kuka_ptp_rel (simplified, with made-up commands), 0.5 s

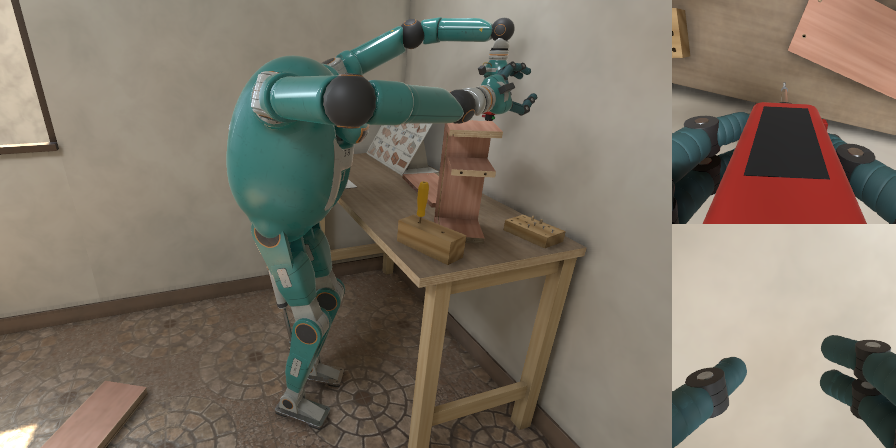R joints 86 66 -76 106 -57 -17 119, 599 -46 1224, 65 75 14, -48 26 84, 44, tips 0 -31 146, 12 30 147, -12 29 147. L joints 118 65 -109 63 -59 89 151, 552 358 1120, 1 -1 -100, -72 70 -2, 35, tips 0 26 145, 12 -26 146, -12 -26 146. Torso joints 486. Base. Camera 453 -1185 1325, -26 88 -41, 96 28 1

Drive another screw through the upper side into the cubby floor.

R: PTP_REL {A1 -16.54, A2 -1.62, A3 12.76, A4 2.18, A5 -1.28, A6 16.25, A7 3.89}
R: GRIP(44.1)
L: GRIP(19.7)
